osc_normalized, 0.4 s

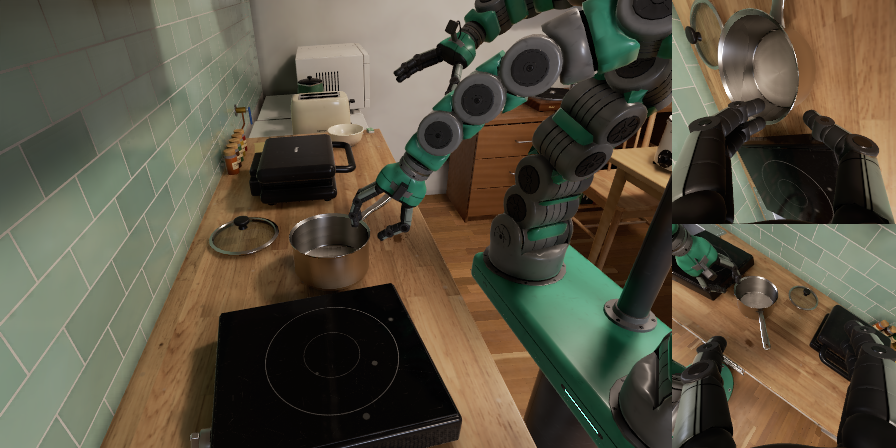R 252 -429 1249, 77 22 -59, 46 -85 28, 126, tips 0 -75 146, 12 74 147, -12 74 147. L 440 -172 1051, 47 -24 -85, -77 37 -52, 42, tips 0 30 146, 12 -29 147, -12 -29 147. Camera 597 489 1470, -11 -85 -52, -99 16 -5

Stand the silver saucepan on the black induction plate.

[0.000, 0.000, 0.000, 0.000, 0.000, 0.000, -1.00, 0.000, 0.000, 0.000, 0.000, 0.000, 0.000, 0.000, 0.000, 0.000, -0.028, -0.183, -0.020, 0.014, 0.007, 0.086, 0.33, 0.000, 0.000, 0.000, 0.000, 0.000, 0.000, 0.000, 0.000, 0.000]
